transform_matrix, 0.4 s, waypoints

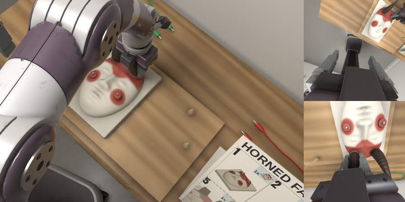R 532 -186 112, -1 1 -100, 21 98 0, 31. L 348 39 364, 0 0 -100, 0 -100 0, 94. Base. Camera 194 -343 857, 34 10 -94, 42 -91 6
right matrix: -0.977 0.212 -0.009 0.532 0.212 0.977 0.007 -0.186 0.010 0.005 -1.000 0.112; gripper: 0.031
left matrix: 1.000 0.000 -0.002 0.348 0.000 -1.000 0.001 0.039 -0.002 -0.001 -1.000 0.364; gripper: 0.094
base: 0.000 0.000 0.000

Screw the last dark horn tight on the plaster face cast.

right matrix: -0.979 0.203 -0.010 0.531 0.203 0.979 0.007 -0.187 0.012 0.005 -1.000 0.119; gripper: 0.021
left matrix: 1.000 0.000 -0.001 0.348 0.000 -1.000 0.001 0.039 -0.001 -0.001 -1.000 0.364
